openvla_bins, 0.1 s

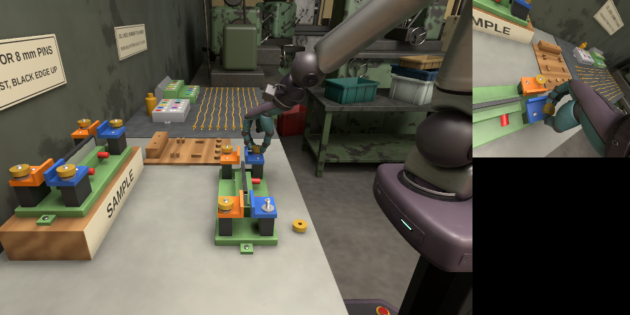R 56 -30 771, -2 90 43, -75 -30 59, 21, tips 15 30 124, 24 64 125, 7 67 126, -10 43 56, -22 42 51. Base. Camera 408, 1 -90 -44

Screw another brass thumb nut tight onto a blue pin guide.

128 128 128 128 150 139 17 128 128 128 128 128 128 128 128 128 128 128 128 128 128 128 128 128 128
